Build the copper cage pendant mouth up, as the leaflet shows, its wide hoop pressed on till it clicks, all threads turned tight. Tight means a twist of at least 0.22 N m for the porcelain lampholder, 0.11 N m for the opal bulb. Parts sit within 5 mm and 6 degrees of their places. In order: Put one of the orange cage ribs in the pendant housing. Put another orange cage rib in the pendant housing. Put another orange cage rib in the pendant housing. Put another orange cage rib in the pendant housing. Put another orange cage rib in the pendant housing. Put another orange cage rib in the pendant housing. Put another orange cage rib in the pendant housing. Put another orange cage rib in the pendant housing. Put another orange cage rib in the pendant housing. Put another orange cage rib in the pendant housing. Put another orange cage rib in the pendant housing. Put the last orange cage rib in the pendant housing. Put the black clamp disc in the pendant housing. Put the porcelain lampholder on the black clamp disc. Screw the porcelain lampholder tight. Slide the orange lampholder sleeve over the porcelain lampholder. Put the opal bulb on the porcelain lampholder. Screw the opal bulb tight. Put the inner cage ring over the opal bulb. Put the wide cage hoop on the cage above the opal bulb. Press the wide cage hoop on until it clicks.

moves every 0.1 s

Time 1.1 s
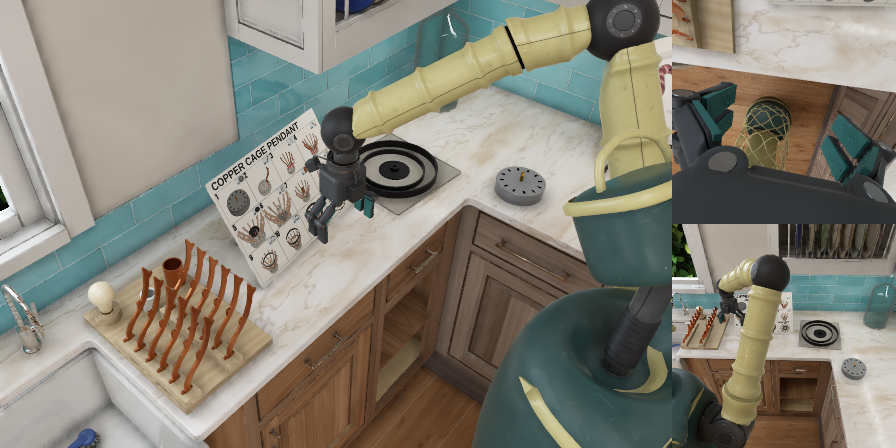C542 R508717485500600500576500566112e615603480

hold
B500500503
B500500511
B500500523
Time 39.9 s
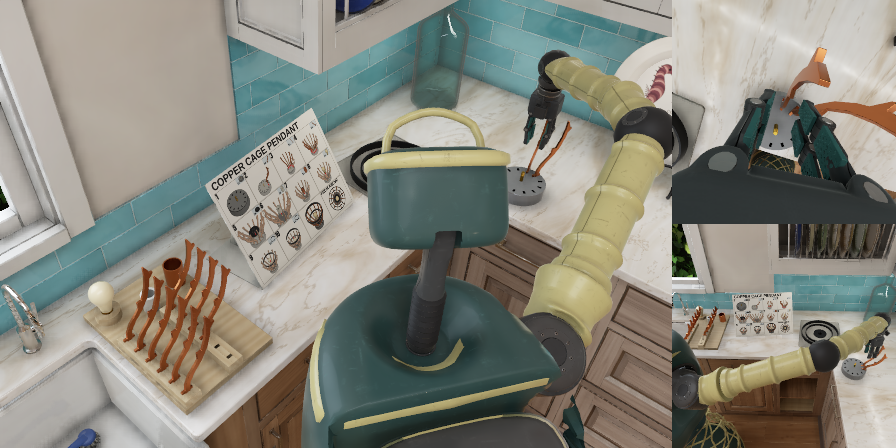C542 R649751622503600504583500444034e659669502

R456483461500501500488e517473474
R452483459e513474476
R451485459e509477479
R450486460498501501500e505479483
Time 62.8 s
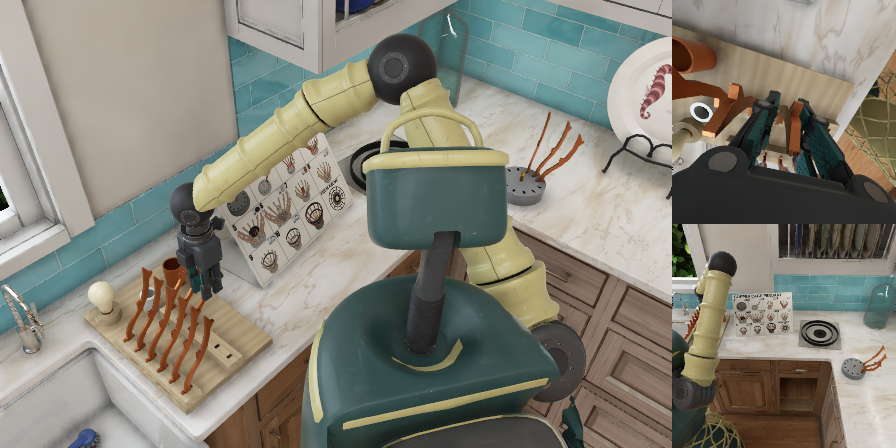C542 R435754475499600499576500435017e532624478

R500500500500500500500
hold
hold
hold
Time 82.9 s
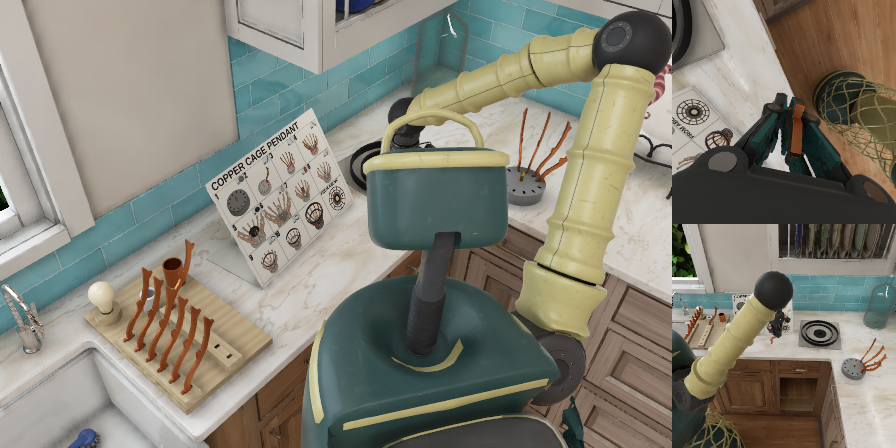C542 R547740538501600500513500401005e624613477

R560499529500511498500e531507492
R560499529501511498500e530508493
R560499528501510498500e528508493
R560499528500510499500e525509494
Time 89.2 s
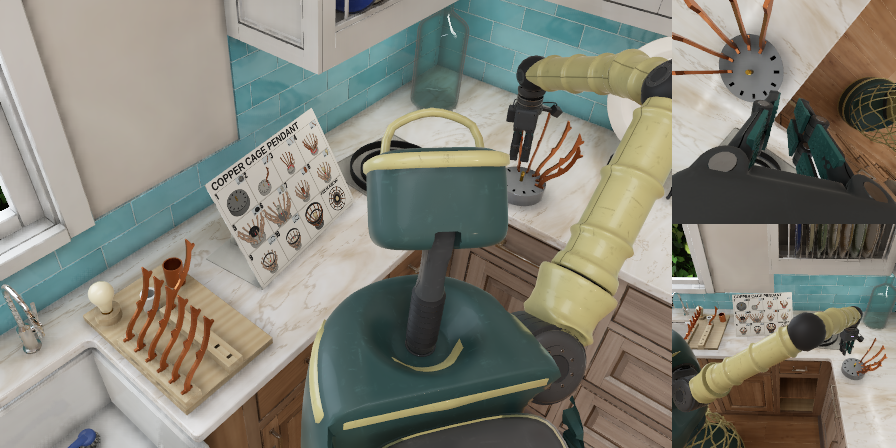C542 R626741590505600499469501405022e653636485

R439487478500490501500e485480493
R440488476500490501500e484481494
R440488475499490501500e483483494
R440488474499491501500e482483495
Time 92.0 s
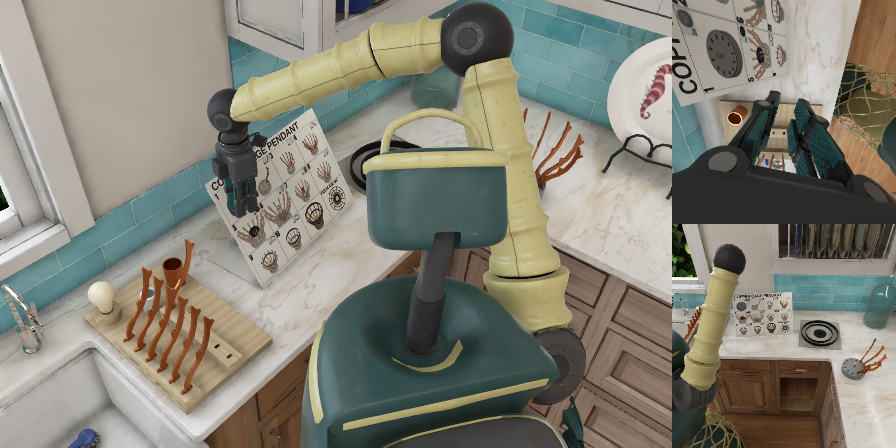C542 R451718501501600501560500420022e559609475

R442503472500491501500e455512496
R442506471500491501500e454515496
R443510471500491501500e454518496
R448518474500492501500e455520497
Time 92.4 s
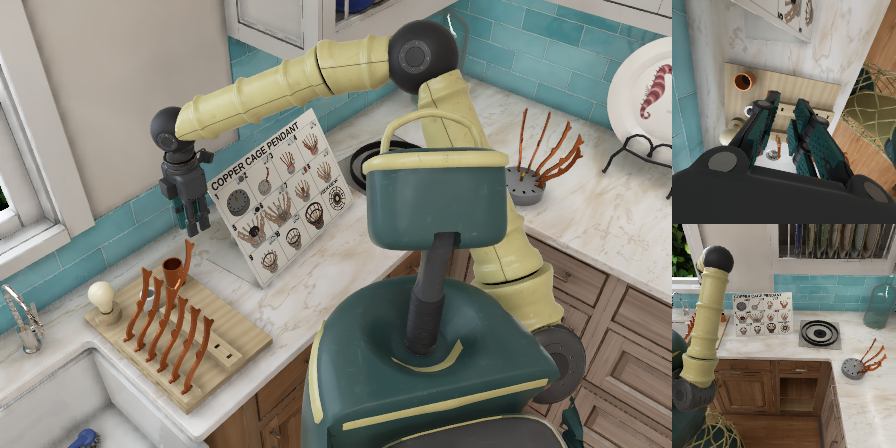C542 R430721490501600501570500428022e539616473

R455528478500493501500e459524501
R466537484500494501500e470531515
R478543490500496501500e477531518
R489542496499498502500e485526517
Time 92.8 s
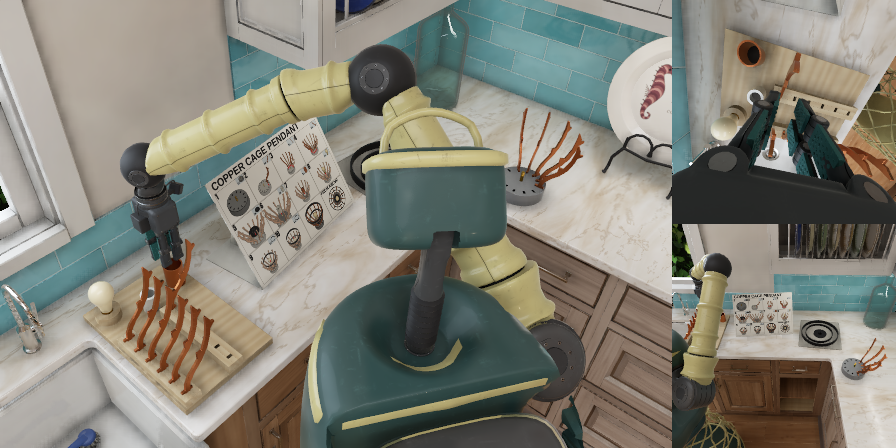C542 R414738481501600500576499435022e524628476

R496537498e493525520
R500527499e498519517
R501517500e498510508
R501507500e499503502
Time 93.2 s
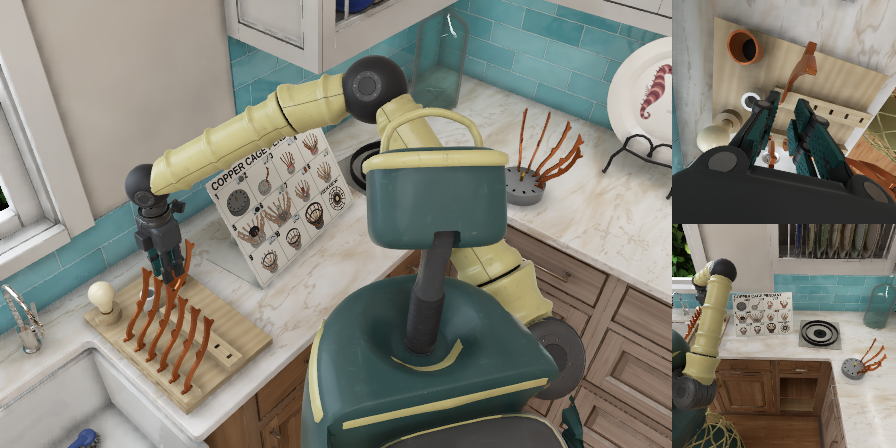C542 R413748481500600500576500435022e521636482

Re500500500
R501500501
hold
hold
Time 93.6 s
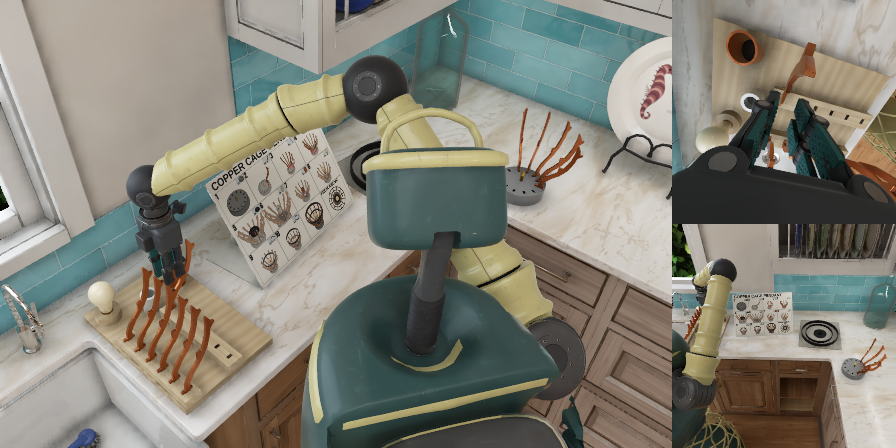C542 R414748481500600500576500435022e521636482

hold
hold
R500500500
hold
R499500500
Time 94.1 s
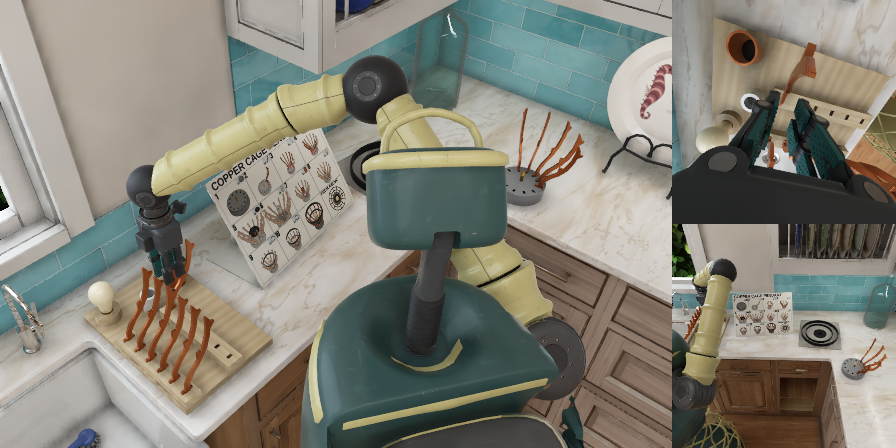C542 R414748481500600500576500435022e521636482

hold
hold
R503503503
R507506507
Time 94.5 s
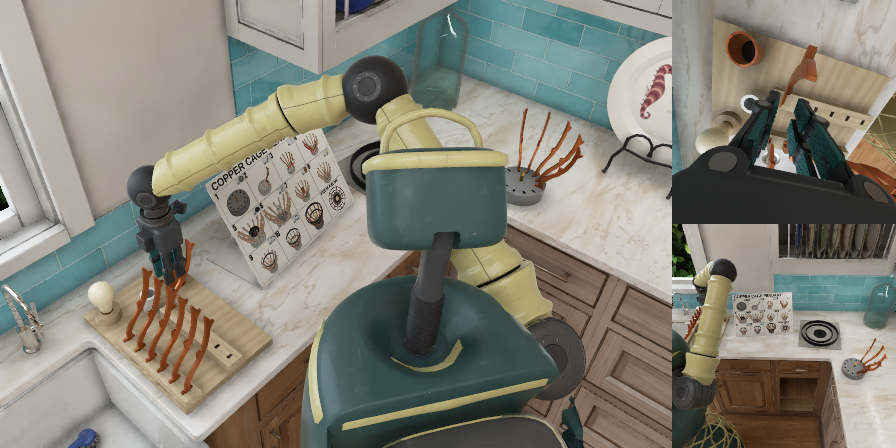C542 R414749482500600500576500435022e521636482

R511510512500499500500
R513511514e509505512
R511510512
R508507509
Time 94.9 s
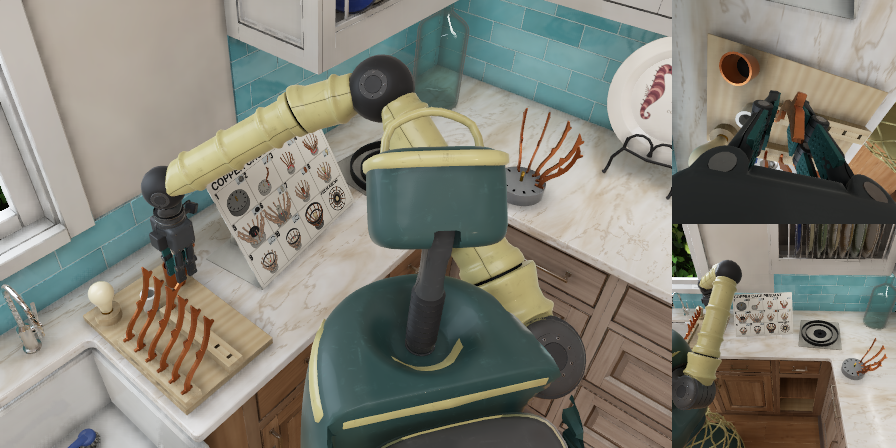C542 R419754487500600500576500436022e525637486

hold
hold
R500500500500500500478
hold
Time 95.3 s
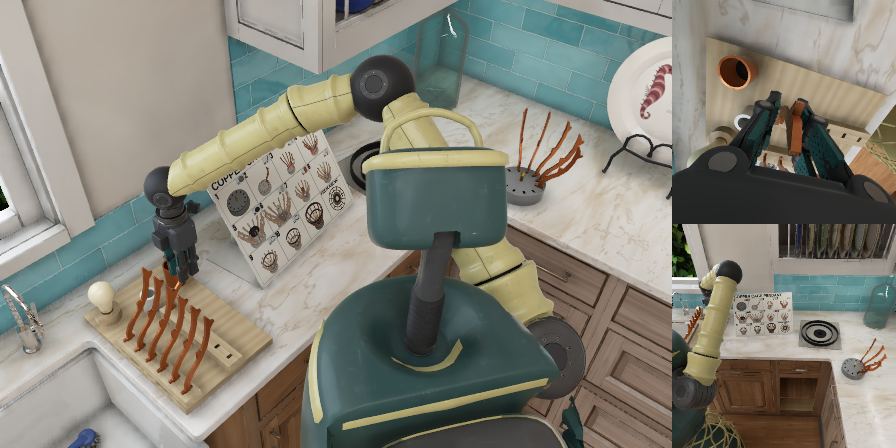C542 R419754488500600500576500436012e525638487

hold
hold
hold
hold
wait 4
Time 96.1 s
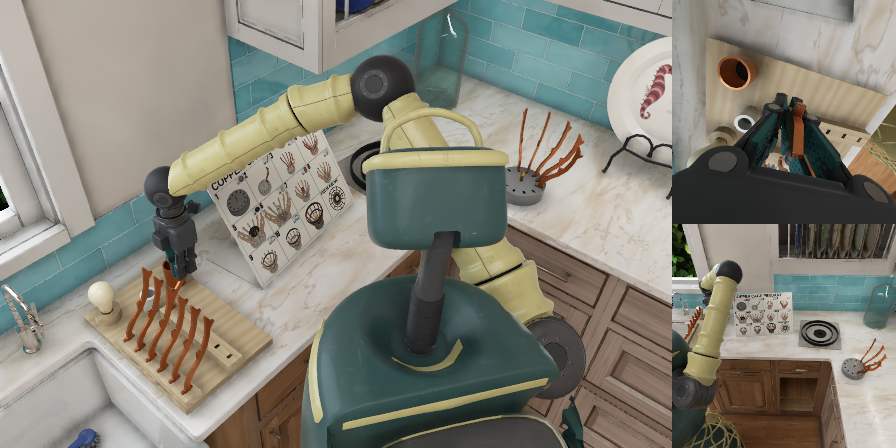C542 R419754488500600500576500436005e525638487

R500493500
R500485500
R501477500
R501473499e508491497
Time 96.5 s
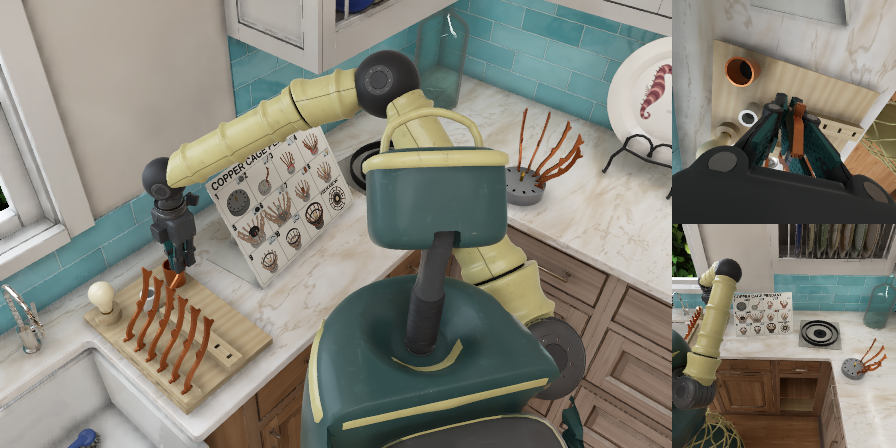C542 R420747488499600500576500436005e527635486

R500476500e508493499
R500484500e505495499
R500493500
hold
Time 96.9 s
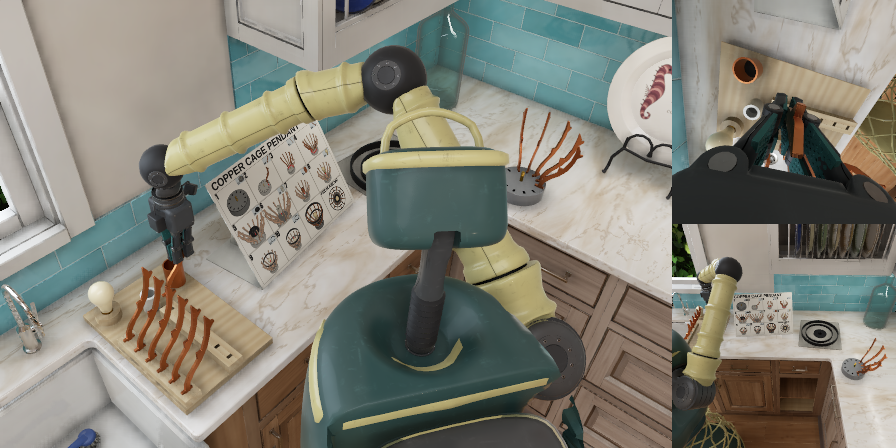C542 R420741488499600500576500436005e529632485

R500500500
hold
R501499500
R506499503
R512499507500498500500
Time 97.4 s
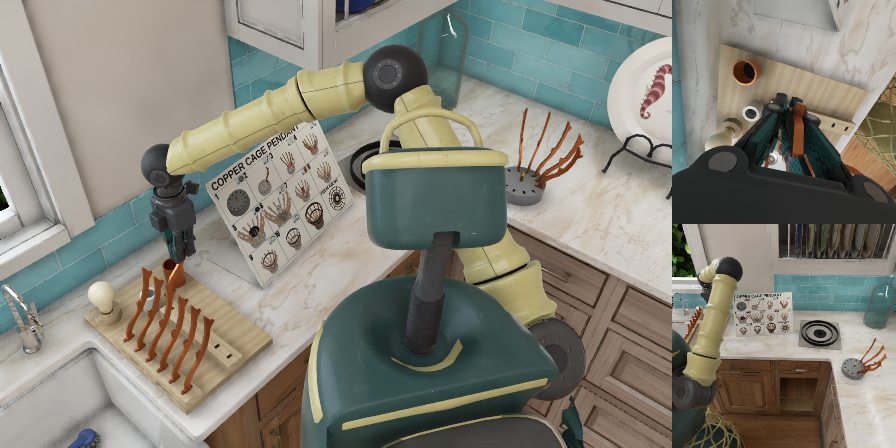C542 R420741489500600500576500436005e530632485

R523499514500496500500e521497510
R534498520500495500500e531497515
R545498526500493499500e541496518
R551498531500492499500e547496519
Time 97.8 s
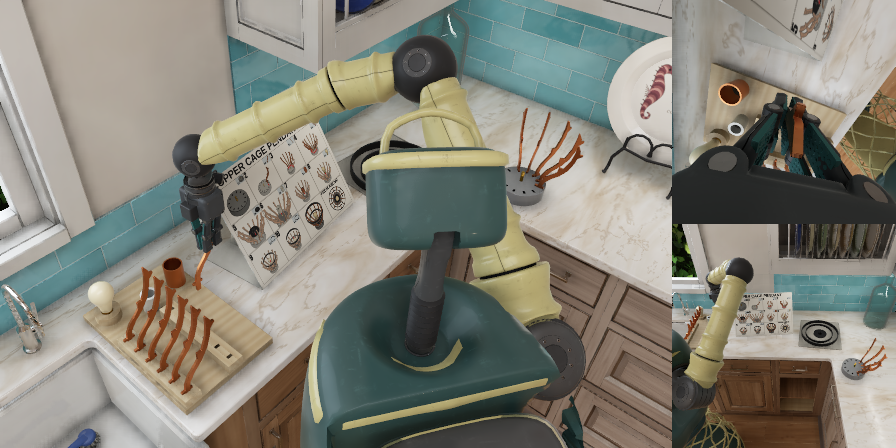C542 R437740499500600500582500443005e543630491

R554498533500491499500e550497518
R555498534500491499500e552499516
R555498534500492499500e552501515
R555499535500492499500e552503513
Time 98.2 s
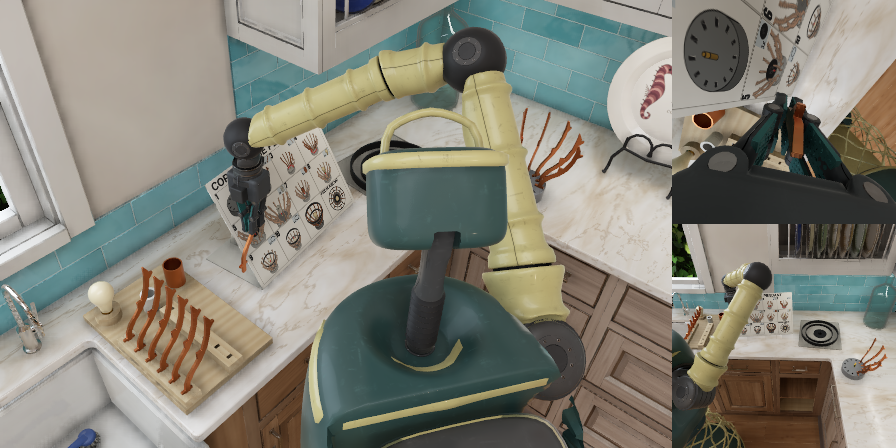C542 R460740514500600500589500454005e565630499

R555499535500491499500e552504511
R555499535500491499500e551506509
R554499535501492499500e550507508
R554499535501492499500e550509506
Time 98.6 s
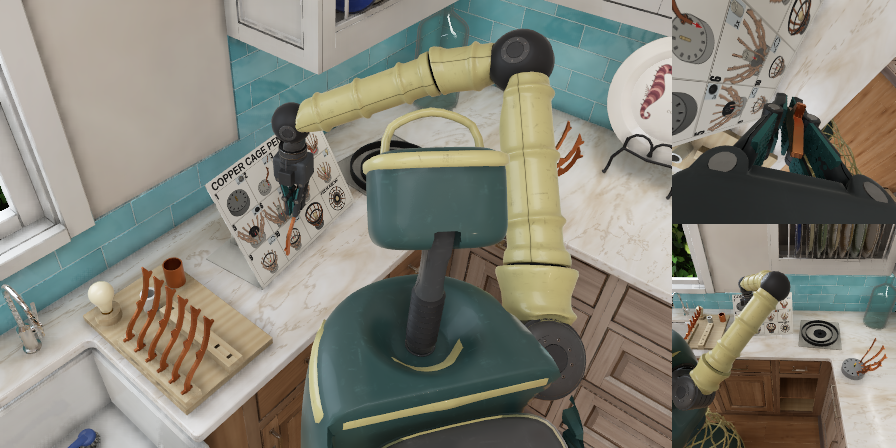C542 R484740530500600501594500466005e588633504

R554499535501492499500e549510504
R553499535500491499500e547511502
R553499535500491499500e545512501
R553500535501492499500e544513499
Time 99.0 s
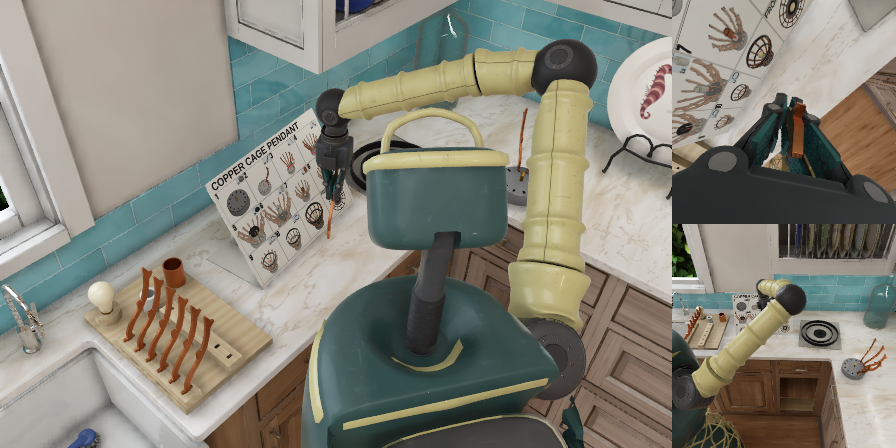C542 R507739546500600501598500479005e609638506

R553499535501492500500e543513498
R553499535501492500500e541514497
R553499536501491499500e538515496
R553500535500491499500e536516496
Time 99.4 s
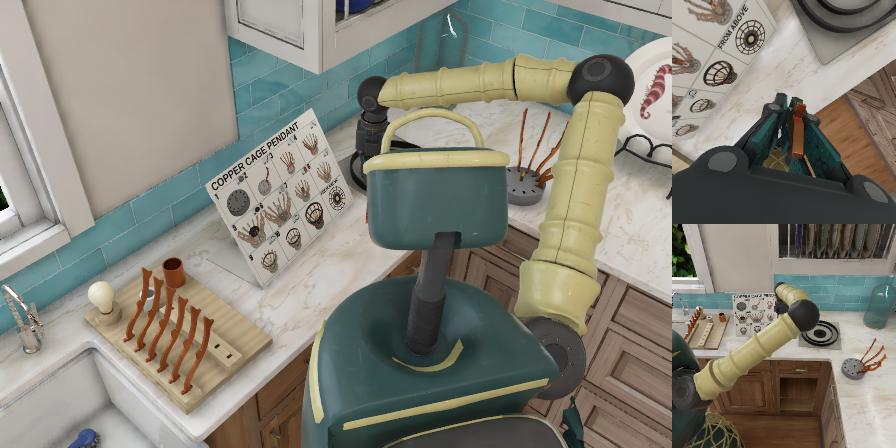C542 R529739562500600502600501492005e628644505

R553500536501492499500e534516495
R553500535501492499500e531516495
R553500535501492500500e529516495
R552499535501492500500e526515495
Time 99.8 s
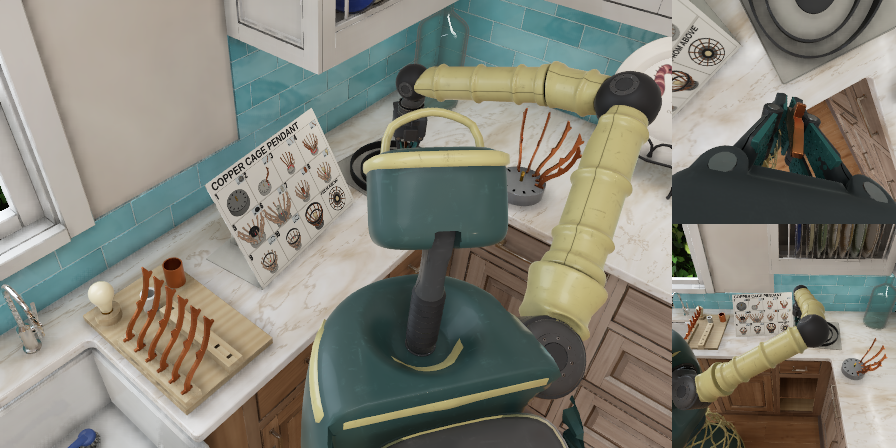C542 R553739578499600503600501504005e643652503

R552500535501492499500e523516496
R552500536501491499500e520516497
R552500536501491500500e517515497
R553500535501492500500e515515498
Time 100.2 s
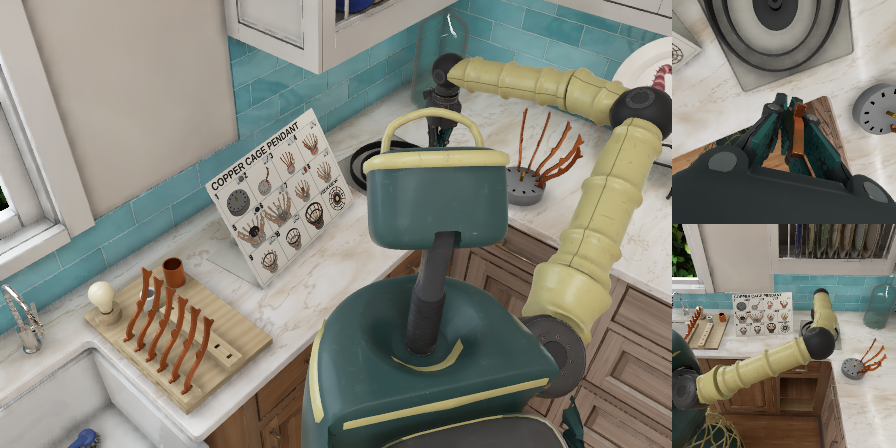C542 R575740594498600503599501517005e652659502

R553500535501492499500e512515500
R552500536501492499500e509516502
R552501536501492499500
R553501535501492500500
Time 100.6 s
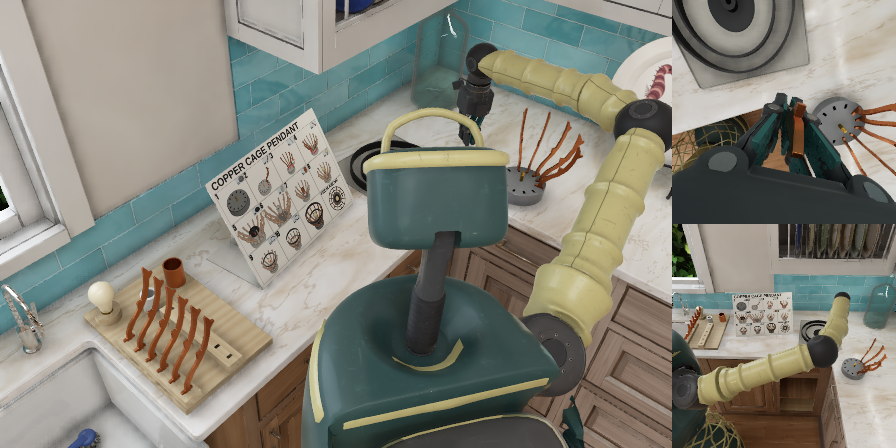C542 R599740610498600503596501529005e656666502

R552501535501492500500e500516507
R550502535502492500500e497517510
R546504533502492499500e493516511
R542504529501493499500e490515512
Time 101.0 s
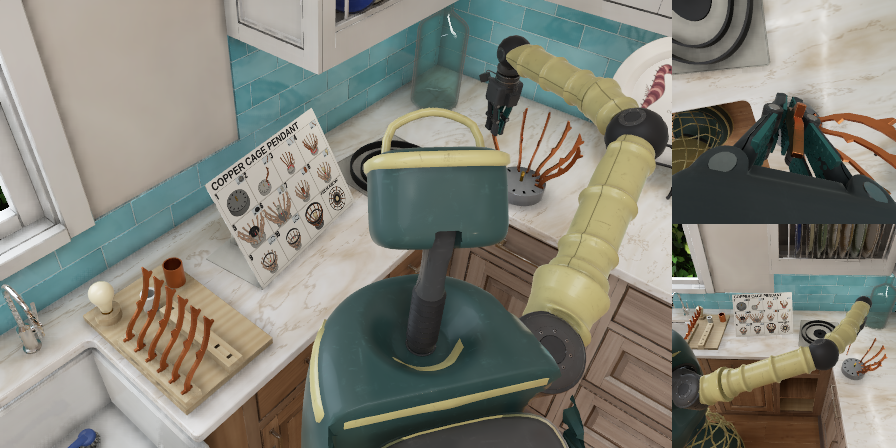C542 R620742625497600504591501540005e655673506

R533505523501494499500e490514512
R524506517501496499500
R512508510501498499500
R504508505
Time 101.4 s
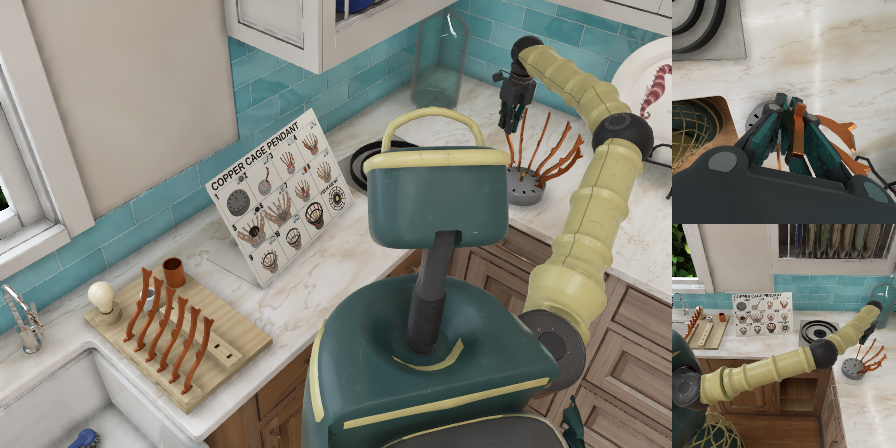C542 R630746632497600504589501545005e651678510

R500504502
hold
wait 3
R498499499
hold
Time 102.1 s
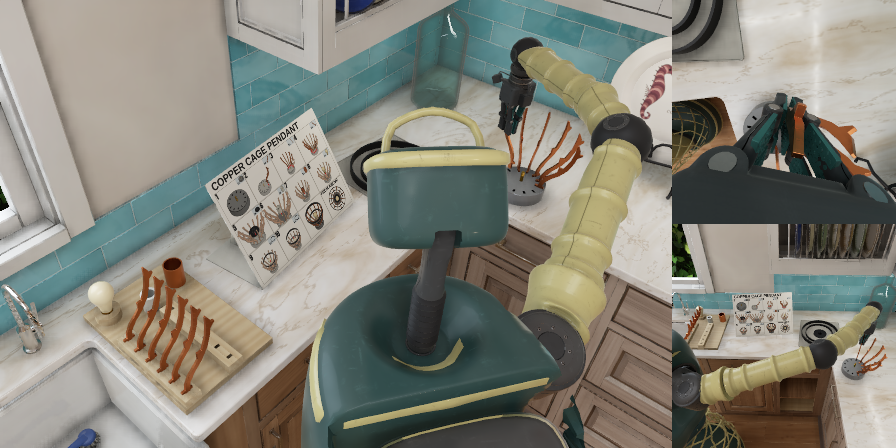C542 R630747632498600505589500545005e651679511

hold
hold
R499500499
R500502499
R500503499
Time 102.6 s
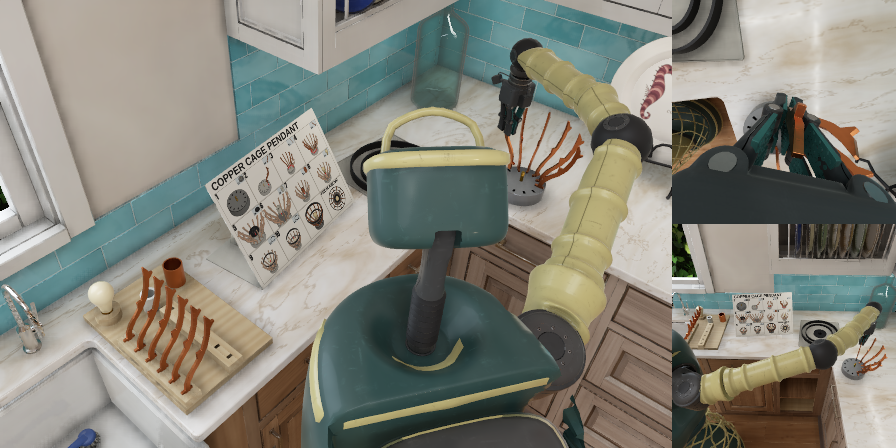C542 R630748632498600505589500545005e651679511

R500504499
R499504499
R499504499
R499504499
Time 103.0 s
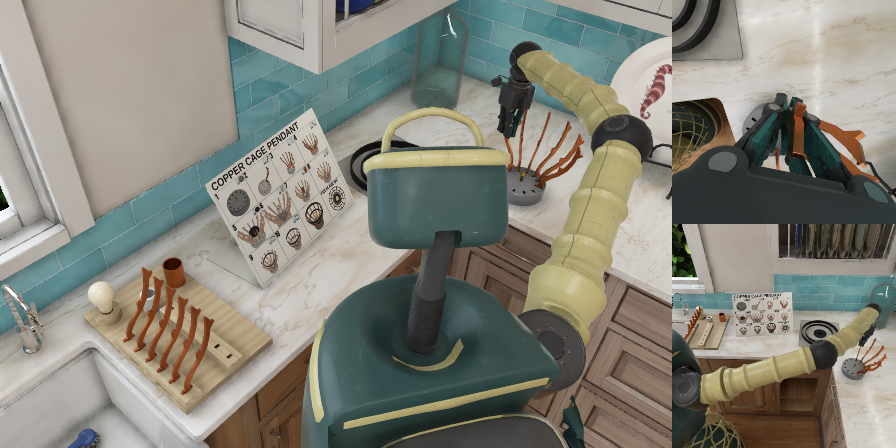C542 R630750632498600505589500545005e651680511

R499504499
R499504499
R499504500
R499504500
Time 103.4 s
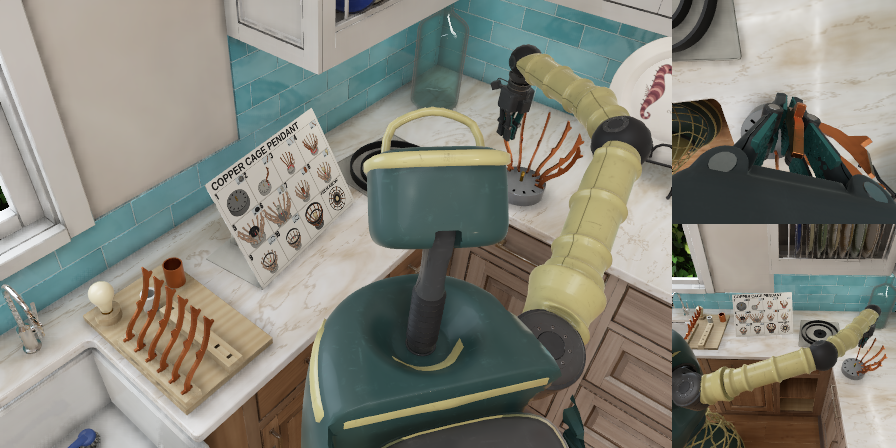C542 R630752632498600505589500545005e651681511

R499504499
R499503499
R500503499
R499503499
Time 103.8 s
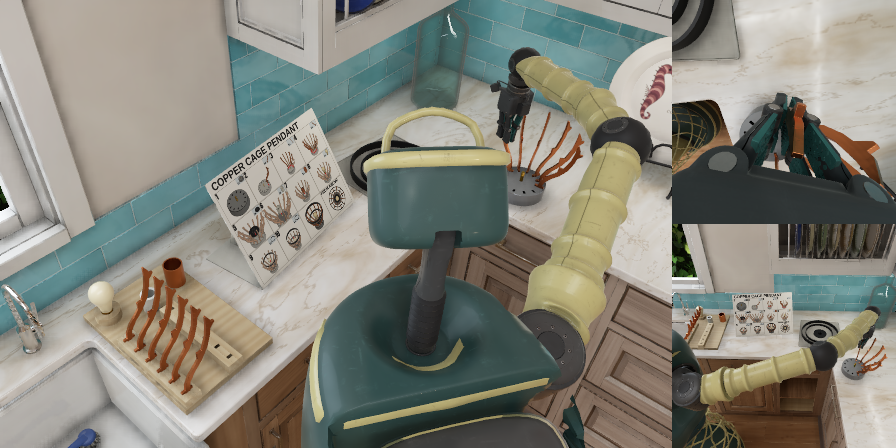C542 R630754632498600505589500545005e651681511

hold
hold
hold
hold
R500499500500500500528
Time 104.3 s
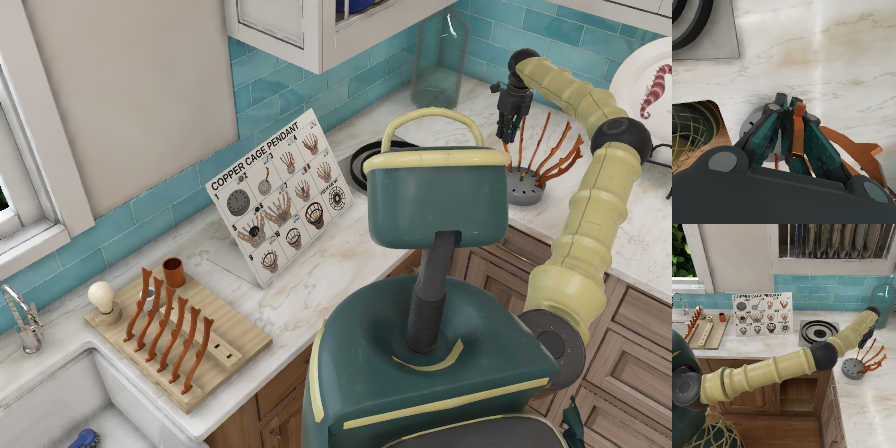C542 R630754632498600505589500545005e652681511

hold
R499499499
hold
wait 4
R500499499
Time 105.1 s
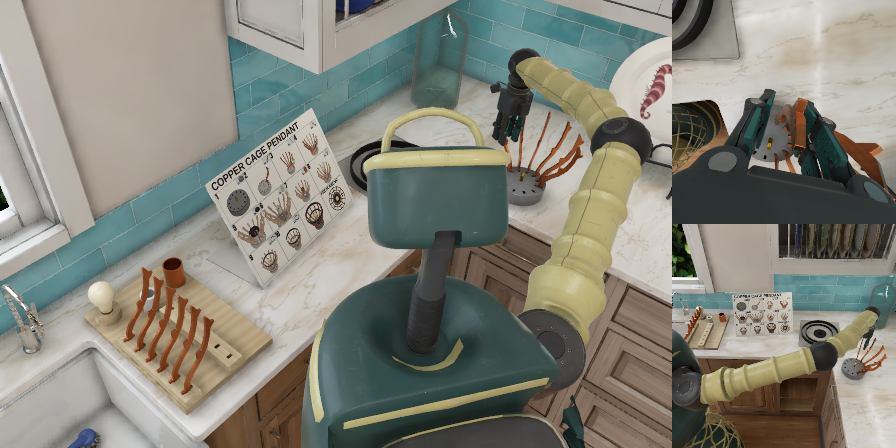C542 R630754632498600505589500545034e652681511

hold
hold
hold
R501496495500501500500
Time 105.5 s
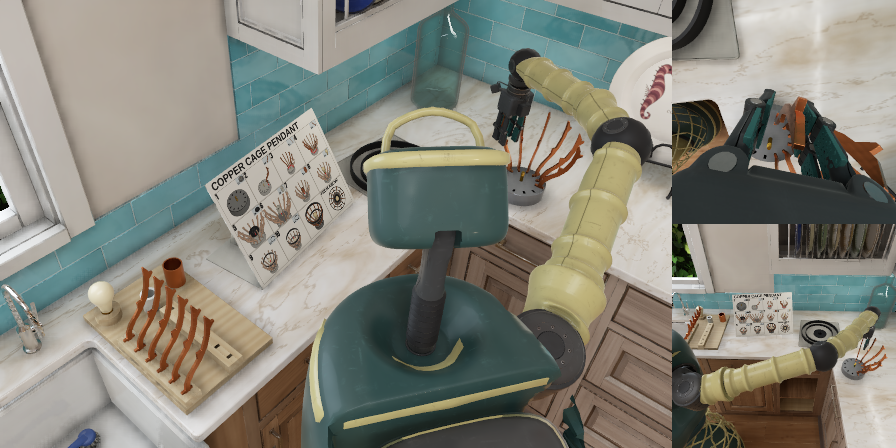C542 R630754631498600505589500545034e652681511

R502492488500503500500e514496489
R502486477500505500500
R499482467500507500500
R490478457500508500500
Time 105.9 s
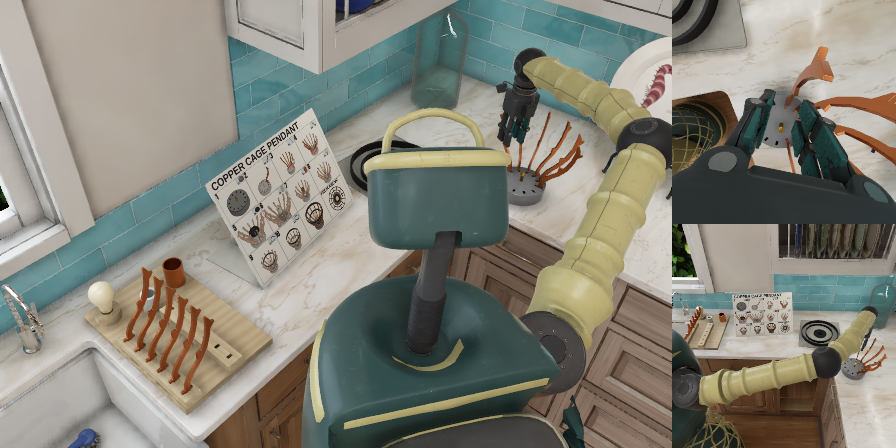C542 R631748620498600505593500537034e661677503

R479479451499509500500e532483467
R469481449499509500500e527486471
R464485453499507501500e520489477
R476491470499504501500e513500487
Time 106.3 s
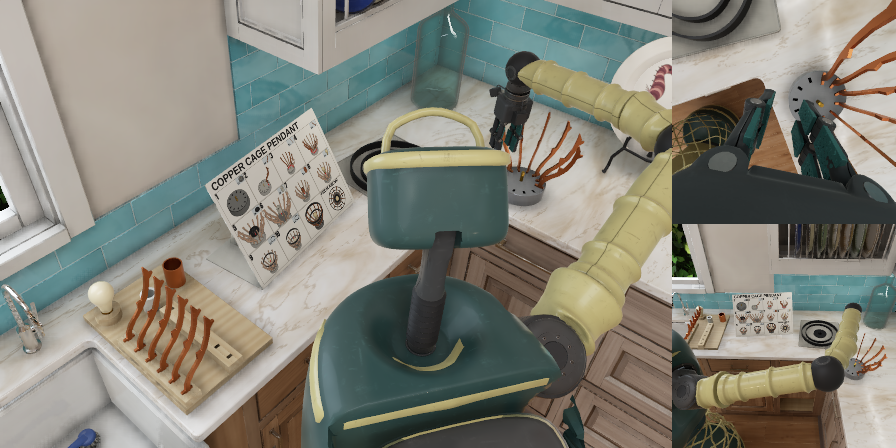C542 R619741600499600506596500526034e673670491

Re508513498
R499501499e505517503
Re504516504
R499500499499500500500e504517503
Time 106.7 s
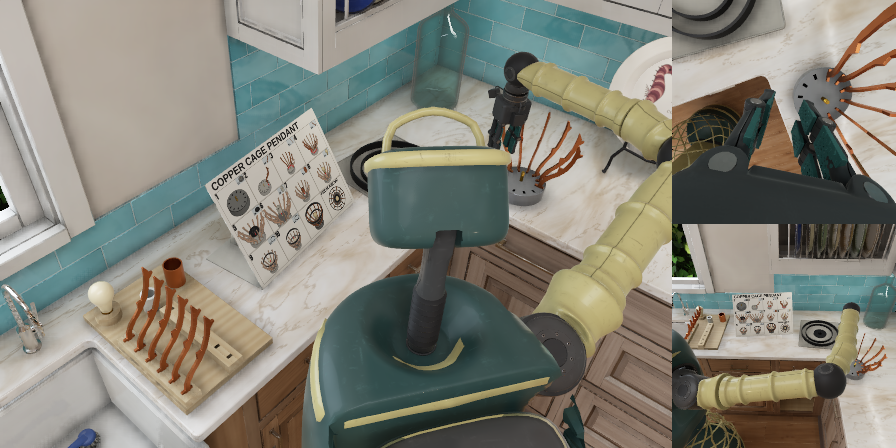C542 R619741599498600505597500526034e676676490

Re504516502
R490497492500501500488e504511500
R475493475500503500500e507503494
R462489459500505500500e509496489
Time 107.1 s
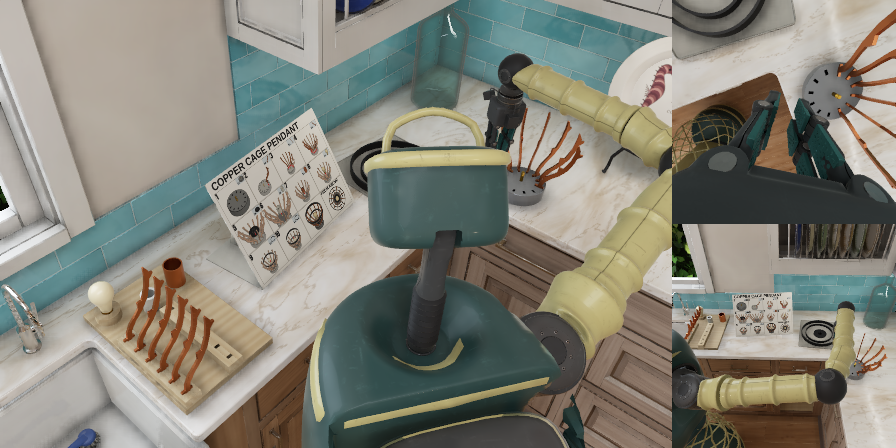C542 R612739592499600505597500522022e679680490

R456487453500506500500e507494490
R453487453499507500500e503493494
R453490454499506500500e500492497
R454490455499506500500e497490499
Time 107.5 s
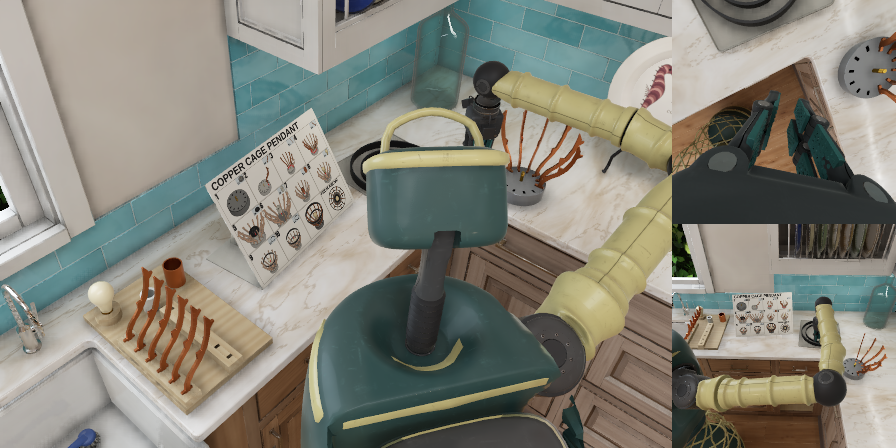C542 R593735572500600505599500513022e681677486

R455490455499506500500e494490502
R453490455499506501500
R451491455498506501500
R451491456498505500500e484483509
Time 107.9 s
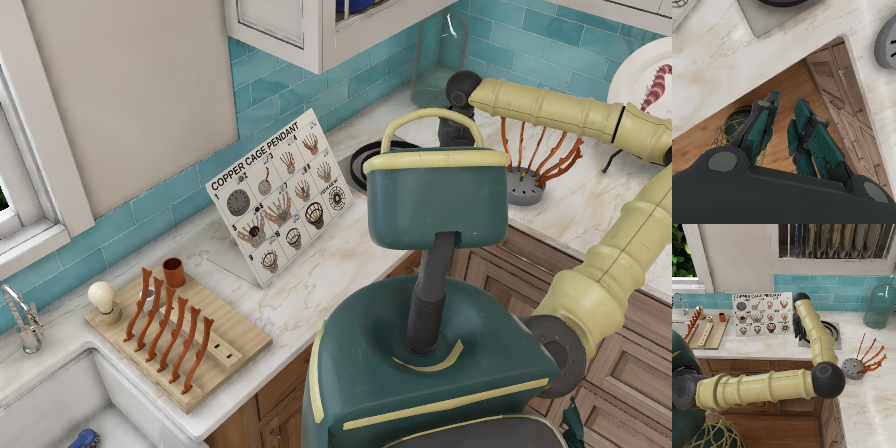C542 R573731552500600504600500504022e678672487

R451491457499505500500e481483511
R451492457499506501500e479481511
R451492456499505501500e475478512
R451492456499505501500e472477512
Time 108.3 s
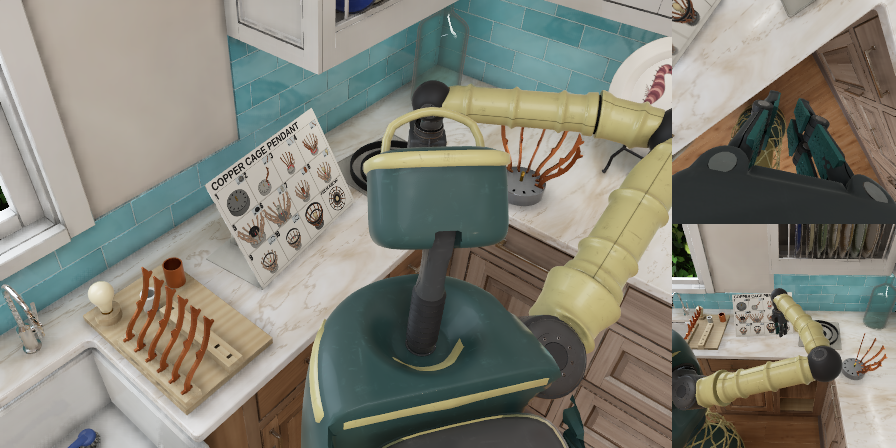C542 R553727533501600504600500497022e668663492

R450492456499505501500e468476513
R450493457499505500500e464475514
R450493457499506500500e461473513
R450493457499506501500e458474512
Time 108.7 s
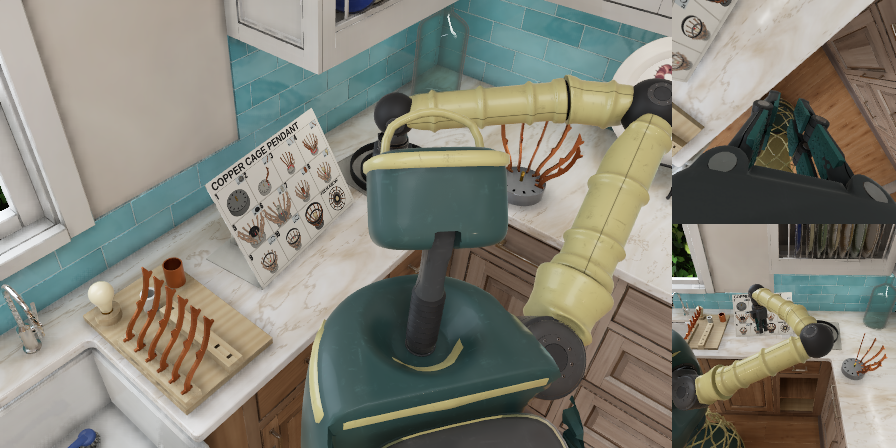C542 R533724514501600504599499488022e653652497

R451493457499505501500e456474511
R451493457499505501500e452473509
R450494457499506501500e449474507
R450494457499506501500e446475505
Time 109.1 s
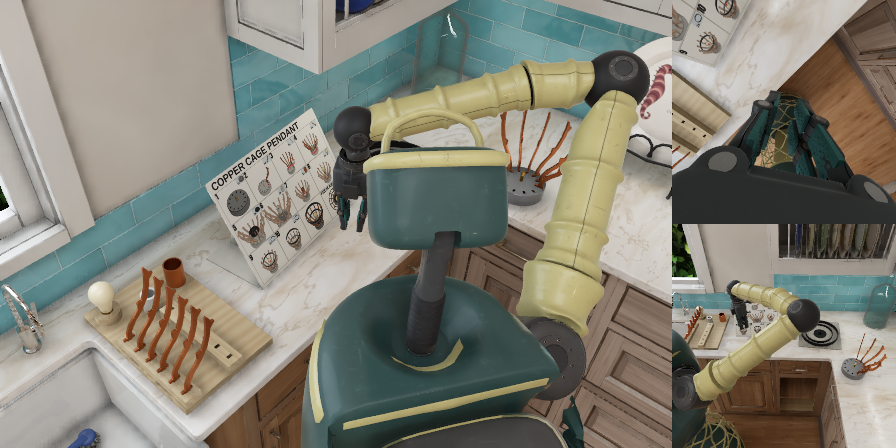C542 R512722495501600503598500480022e632640500

R450495457499505501500e444475502
R450495457499505501500e442476500
R450496457499506501500e441478497
R449496457499506501500e440479494
